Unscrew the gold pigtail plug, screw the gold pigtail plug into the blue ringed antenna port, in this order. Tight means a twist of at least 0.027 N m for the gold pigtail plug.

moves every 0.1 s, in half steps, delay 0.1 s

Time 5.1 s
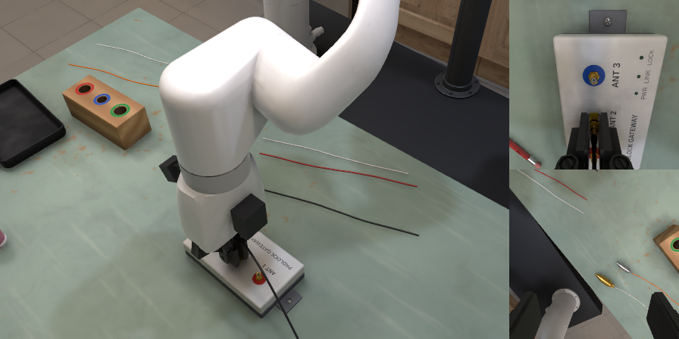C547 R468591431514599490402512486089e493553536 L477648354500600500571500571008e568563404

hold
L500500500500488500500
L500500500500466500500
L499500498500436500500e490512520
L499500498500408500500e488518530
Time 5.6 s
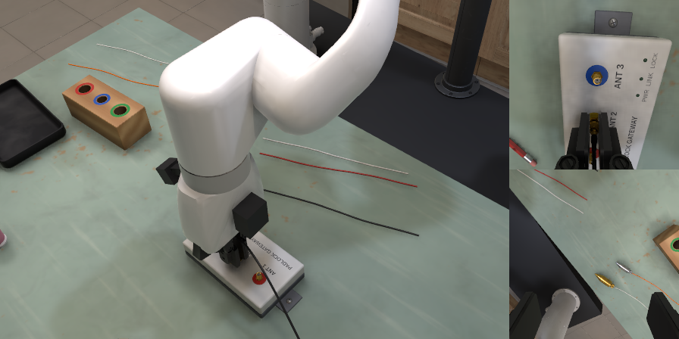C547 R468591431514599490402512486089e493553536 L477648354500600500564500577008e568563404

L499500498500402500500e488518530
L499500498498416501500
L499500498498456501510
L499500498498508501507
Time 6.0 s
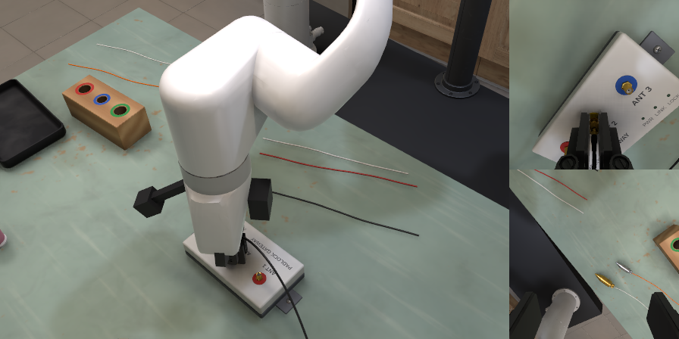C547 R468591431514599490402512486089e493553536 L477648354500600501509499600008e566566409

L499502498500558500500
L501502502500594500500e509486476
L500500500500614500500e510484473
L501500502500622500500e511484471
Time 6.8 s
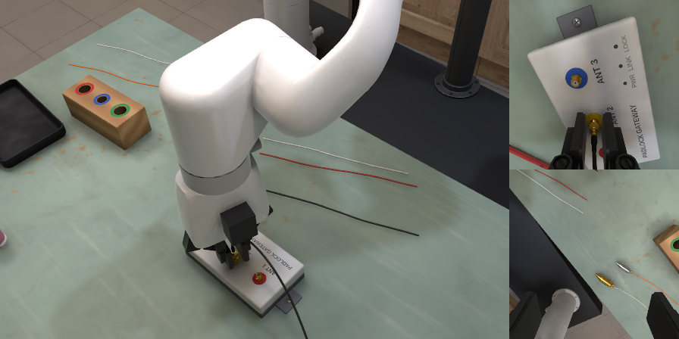C547 R468591431514599490402512486089e493553536 L477649354500600500593500536015e569562401

L500500500500608500500e508492479
L498498501500586500500e506494484
L500500500500544500485
L500498500500492500500
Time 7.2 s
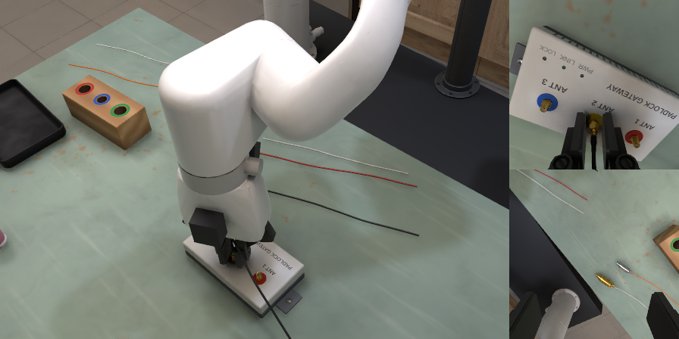C547 R468591431514599490402512486089e493553536 L477649354500600500593500463015e571560397

L500500500500442500500
L500500500500406500500e493506519
L500500500500386500500e492510526
L500500500500378500500e489512529
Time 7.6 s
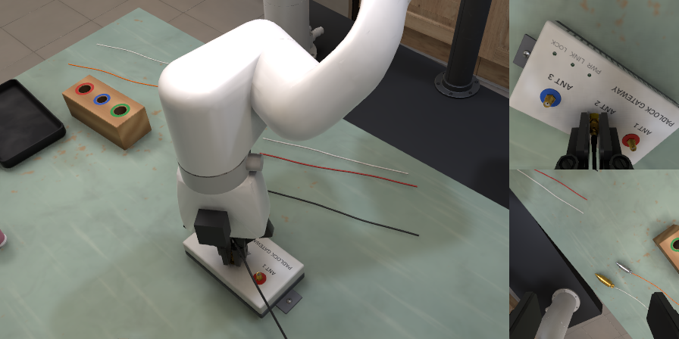C547 R468591431514599490402512486089e493553536 L476648354500600500600500490008e570560398

L500500500500378500500e489512529
L500500500500378500500e489514529
L499500498499378498500e489516529
L499500498499378498500e488518530
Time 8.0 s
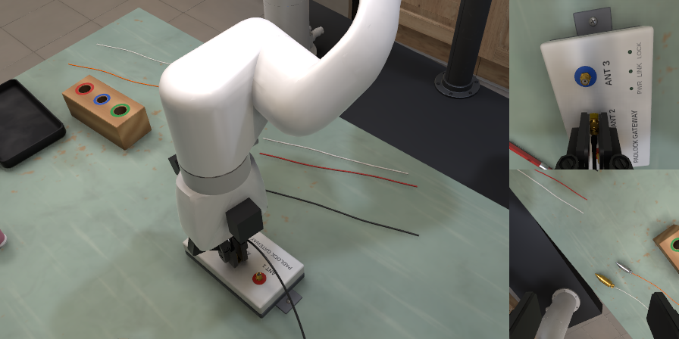C547 R468591431514599490402512486089e493553536 L477648354500600501574500568008e568563404

L499500498497390499500e489518529
L499500498498414501500e491514524
L499500498498456501510
L499500498500508500507
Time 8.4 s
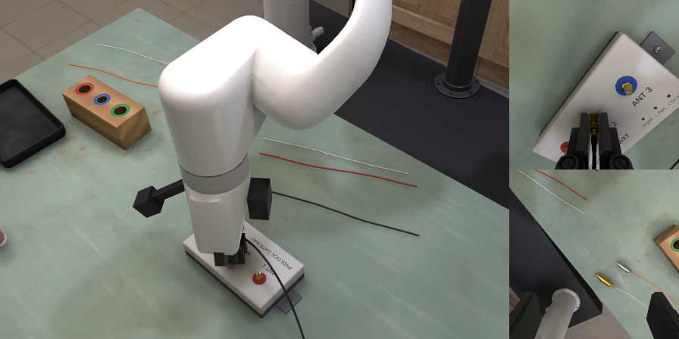C547 R468591431514599490402512486089e493553536 L477648354500600500509500600008e566566409

L499500498500558500500
L501500502500594500500e510484475
L501500502500614500500e512484474
L501502502500622500500e511484473
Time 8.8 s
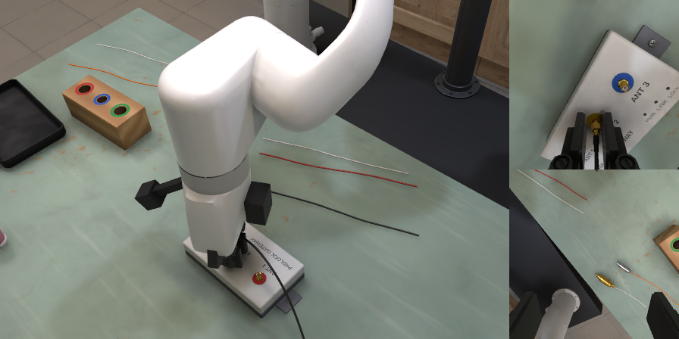C547 R468591431514599490402512486089e493553536 L476648354500600500536500593015e567565407

L500500500500622500500e512484470
L502500499500622500500e511486471
L500500500500624500500e510488473
L500500500500622500500e509490476
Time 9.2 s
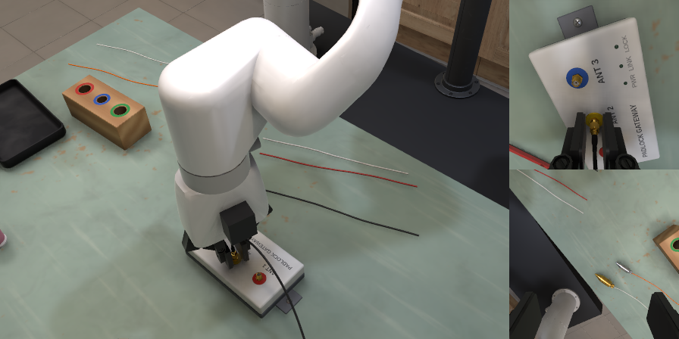C547 R468591431514599490402512486089e493553536 L476648354500600500593500536015e569562401

L500500500500610500500e508492479
L500500500500586500500e506494484
L500500500500544500485
L498498501501492502500
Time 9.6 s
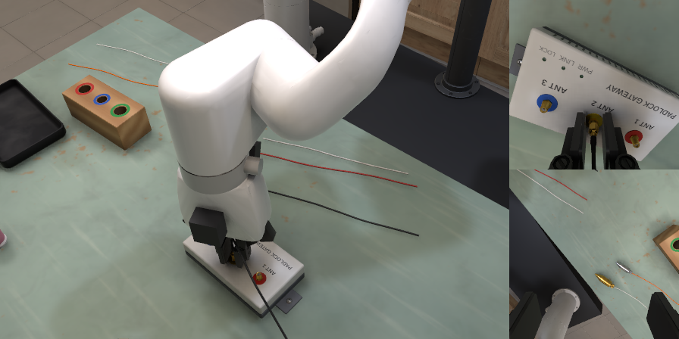C547 R468591431514599490402512486089e493553536 L477649354500600500595500469015e571560397

L500500500500442500500
L499500498500404500500e493506519
L499500498500384500500e490510525
L499500498500378500500e491512528
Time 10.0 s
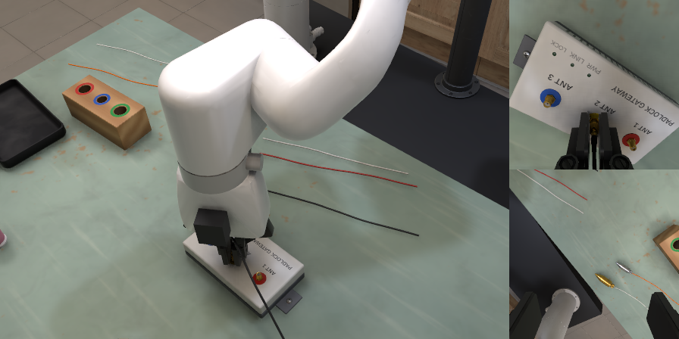C547 R468591431514599490402512486089e493553536 L476648354500600500599500490008e570560398

L499500498500378500500e491512528
L499500498498378501500e489514529
L499500498498378501500e490516531
L499500498500378500500e488518530
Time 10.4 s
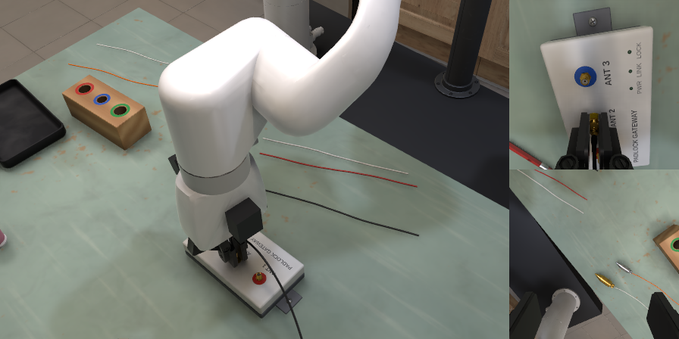C547 R468591431514599490402512486089e493553536 L477648354500600501574500568008e568563403

L499500498500390500500e487518528
L499500498499412498500
L499500498497444499500
L499500498498474501500
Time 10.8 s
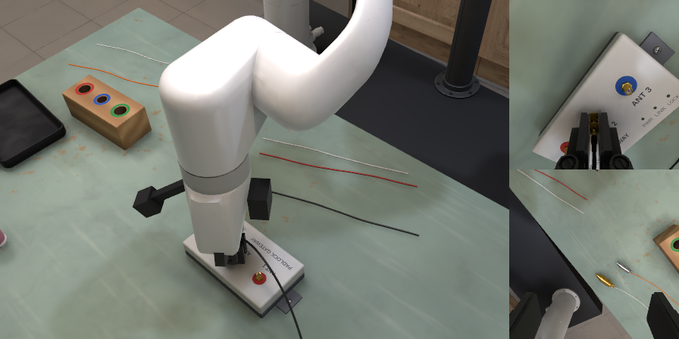C547 R468591431514599490402512486089e493553536 L477648354500600501515499599008e566566409

hold
L499500498500500500500
hold
hold
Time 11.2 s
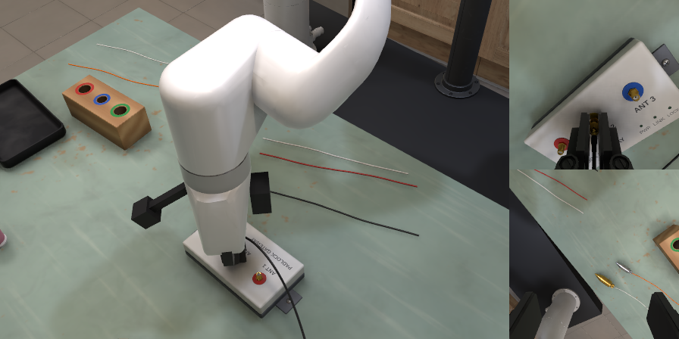C547 R468591431514599490402512486089e493553536 L477648354500600500497500600008e566566410

L499500498500524500510
L499500498500552500507
L499500498500584500500e510486480
L501500502500608500500e511484477
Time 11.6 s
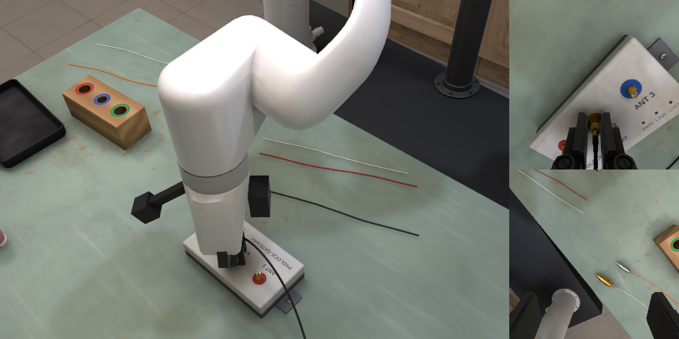C547 R468591431514599490402512486089e493553536 L476648354500600500512500599015e566566408

L501502502500620500500e513484472
L502500499500622500500e512484470
L500500500500622500500e511486473
L499500503500622500500e511488473
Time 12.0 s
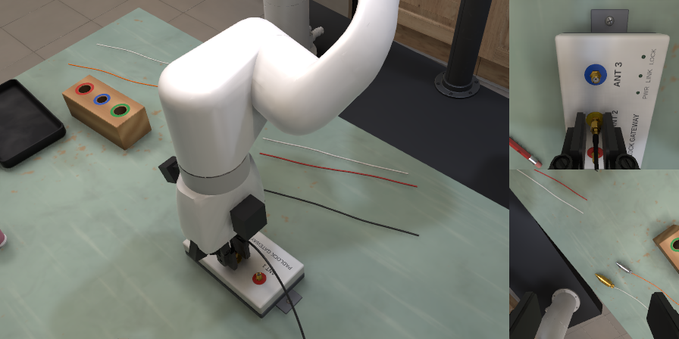C547 R468591431514599490402512486089e493553536 L477648354500600500578500563015e568563403

L500500500500620500500e510488473
L500500500500618500500e509490476
L501500502502600499500e507492481
L500500500500570500485e503496488
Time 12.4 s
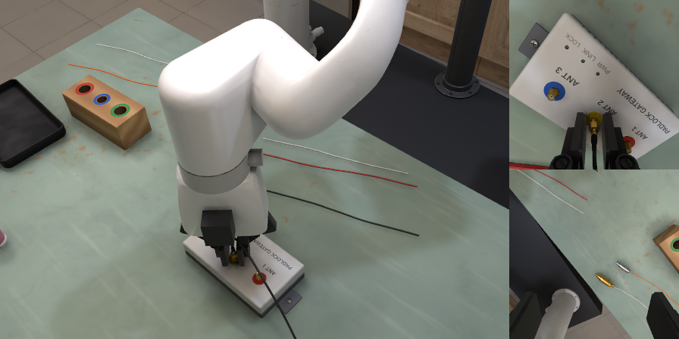C547 R468591431514599490402512486089e493553536 L476648354500600500600500495015e570560398

L499498498501516502500e501498497
L500500500500468500500
L500500500500422500500
L500500500500394500500
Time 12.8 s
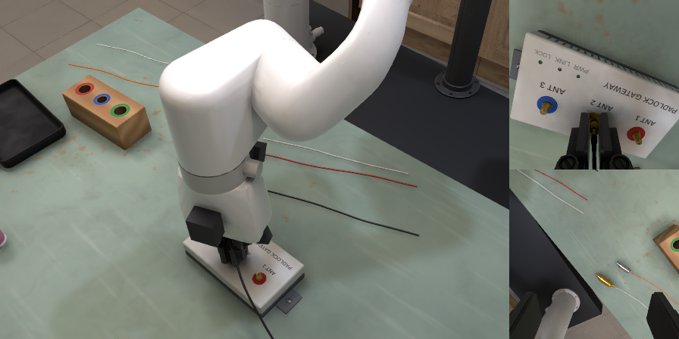C547 R468591431514599490402512486089e493553536 L476648354500600500592500462008e571560397

L500500500500380500500e492510526
L500500500500378500500e488514532
L500500500500378500500e488514532
L500500500500378500500e489514529
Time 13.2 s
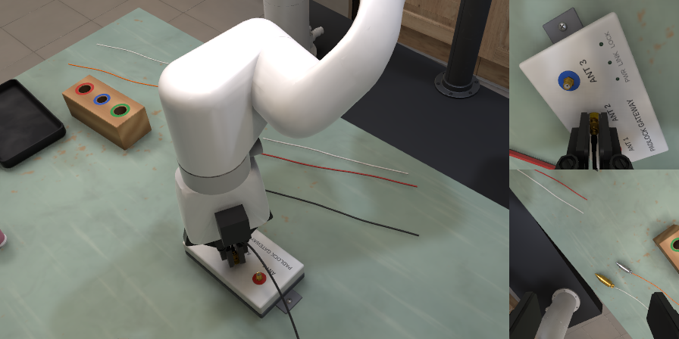C547 R468591431514599490402512486089e493553536 L477648354500600500591500541008e569562401

L500500500499376498500e488516530
L499500498499382498500e486518531
L499500498498402501500e489516527
L499500498498430501510
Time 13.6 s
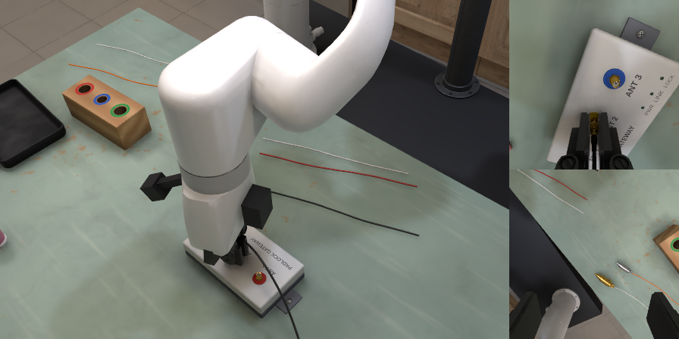C547 R468591431514599490402512486089e493553536 L477648354500600500540499592008e567565407

L499500498498482501507
L499500498500534500500
L501502502500580500500
L500500500500606500500e510486475
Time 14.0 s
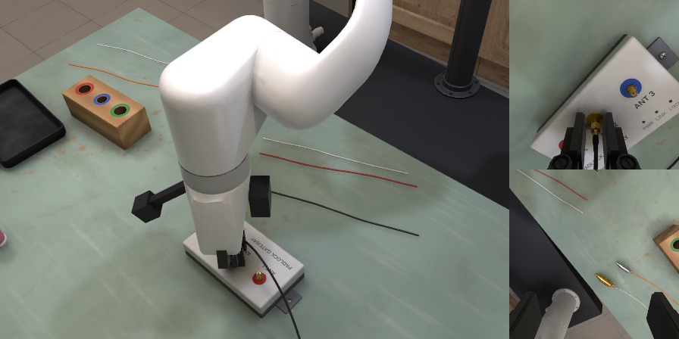C547 R468591431514599490402512486089e493553536 L476648354500600500512500599015e566565408

L501500502500618500500e510486475
L500500500500622500500e510486473
L502500499500622500500e511486471
L500500500500622500500e511488471
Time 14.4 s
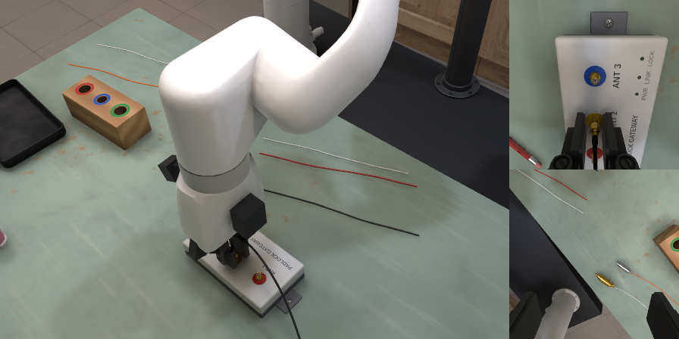C547 R468591431514599490402512486089e493553536 L476648354500600500577500563015e568563403

L498500501500622500500e510490473
L500500500500618500500e509492476
L500500500500600500500e507492481
L500500500500570500485e506496489
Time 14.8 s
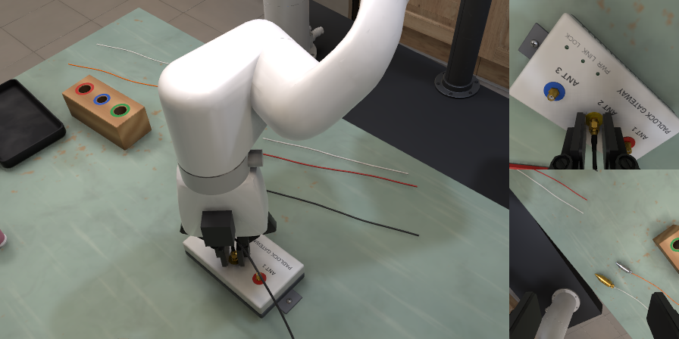C547 R468591431514599490402512486089e493553536 L476648354500600500599500485015e570560398

L500500500500516500500
L500498500500466500500
L500498500500422500500
L500498500500394500500e492508521
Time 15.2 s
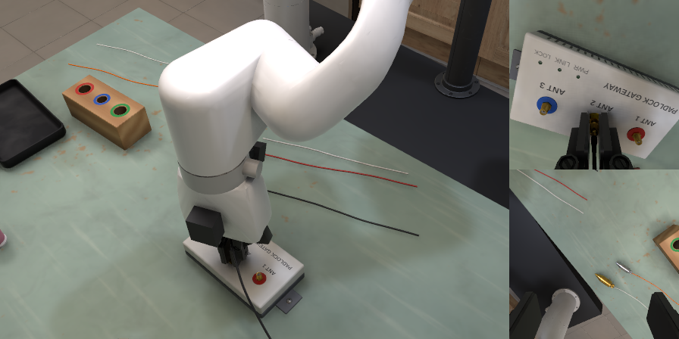C547 R468591431514599490402512486089e493553536 L476648354500600500594500467008e571560397

L500500500500380500500e490510527
L500500500500376500500e489512529
L500498500500378500500e491512528
L500498500500378500500e489514529
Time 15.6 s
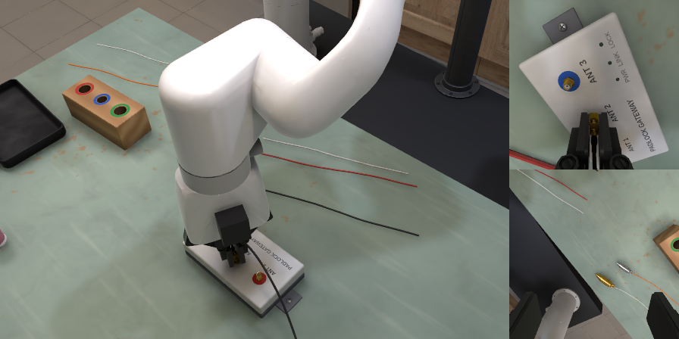C547 R468591431514599490402512486089e493553536 L477648354500600500595500531008e569562401

L500498500500378500500e488516530
L499498498499380498500e488518530
L499498498497402499500e488516526
L499498498498432501510e493512519
